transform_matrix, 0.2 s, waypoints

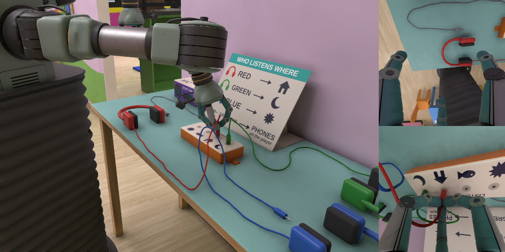R 390 -487 815, 13 -30 -95, 92 40 0, 4, tips 0 -10 133, 9 5 133, -9 5 134. L 488 -62 996, 0 0 -100, 0 -100 0, 142, tips 0 82 147, 71 -41 147, -71 -41 147. Camera -374 -880 1196, 77 50 -40, 55 -84 0
right matrix: -0.381 0.916 0.130 0.390 0.865 0.402 -0.300 -0.487 -0.327 -0.002 -0.945 0.815; gripper: 0.004; thumb: 0.000 -0.010 0.133; index: 0.009 0.005 0.133; middle: -0.009 0.005 0.134
left matrix: 1.000 0.003 -0.002 0.488 0.003 -1.000 0.001 -0.062 -0.002 -0.001 -1.000 0.996; gripper: 0.142; thumb: 0.000 0.082 0.147; index: 0.071 -0.041 0.147; middle: -0.071 -0.041 0.147

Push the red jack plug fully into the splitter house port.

right matrix: -0.381 0.916 0.127 0.389 0.866 0.402 -0.299 -0.488 -0.325 -0.004 -0.946 0.803; gripper: 0.000; thumb: 0.000 -0.007 0.131; index: 0.006 0.003 0.130; middle: -0.004 0.002 0.130
left matrix: 1.000 0.002 -0.002 0.488 0.002 -1.000 0.001 -0.062 -0.002 -0.001 -1.000 0.996
